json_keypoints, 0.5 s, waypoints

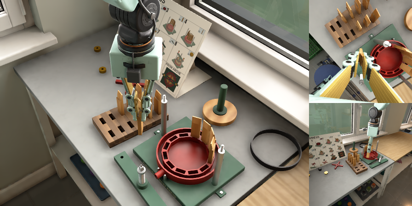R 718 162 175, 1 2 -100, 69 -72 -1, 10. Base. Camera 319 -409 906, 44 55 -71, 78 -63 -1
{"arm": {"points": [717.4, 160.0, 295.1, 707.9, 172.8, 175.2, 728.5, 151.3, 175.0]}, "base": [0.0, 0.0, 0.000]}

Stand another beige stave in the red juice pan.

{"arm": {"points": [769.9, 105.8, 314.4, 770.3, 115.8, 194.4, 769.4, 95.8, 194.4]}, "base": [-0.1, -0.6, 0.000]}
